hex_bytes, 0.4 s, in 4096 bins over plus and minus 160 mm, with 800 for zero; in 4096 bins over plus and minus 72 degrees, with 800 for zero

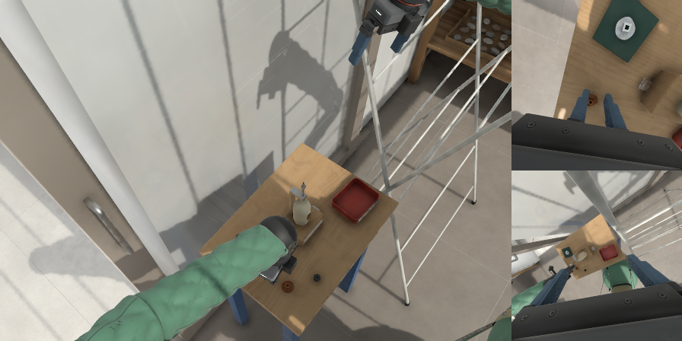R 211 642 693, -26 97 -3, 83 24 51, 110. L -7 1050 374, 0 100 -1, 54 1 84, 27. Camera 1100, -5 84 54, 100 6 0

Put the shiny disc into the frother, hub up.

8077FF806800800800000C0689E7AA8027FD7FFC04
